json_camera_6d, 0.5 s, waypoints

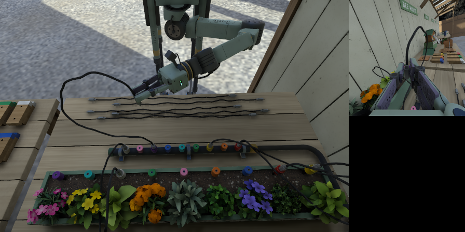R -103 -63 526, -84 48 -25, -51 -55 66, 14. Base. Camera 716, -2 -55 -83
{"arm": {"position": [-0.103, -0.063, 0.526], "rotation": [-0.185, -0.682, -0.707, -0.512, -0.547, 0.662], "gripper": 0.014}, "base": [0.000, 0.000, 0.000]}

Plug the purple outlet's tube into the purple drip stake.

{"arm": {"position": [-0.286, 0.030, 0.503], "rotation": [0.003, -0.591, -0.806, -0.762, -0.523, 0.381], "gripper": 0.000}, "base": [0.000, 0.000, 0.000]}
